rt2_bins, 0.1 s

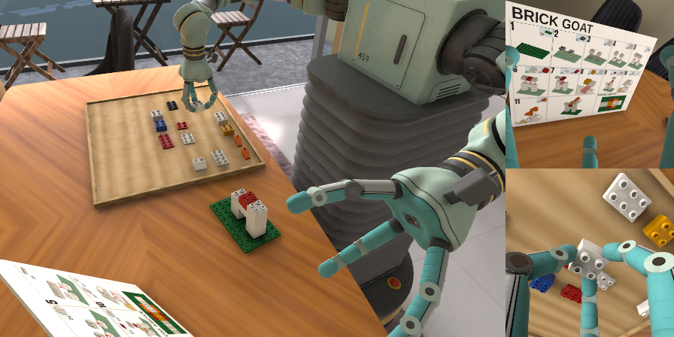R 423 -341 821, 0 0 -100, -4 100 0, 31, tips 0 -22 145, 21 12 146, -21 12 146. L 539 398 1049, 92 -2 -39, 31 -57 76, 142, tips 0 82 147, 71 -41 147, -71 -41 147. Base. Camera 718 524 1345, -38 -66 -65, -88 47 4

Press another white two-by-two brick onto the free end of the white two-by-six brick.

0 130 147 131 129 128 130 225 128 128 128 128 128 128 128 128 128 128 128 128 128 128 128 0 128 128 128 128 128 128 128 128 128 128 128 128
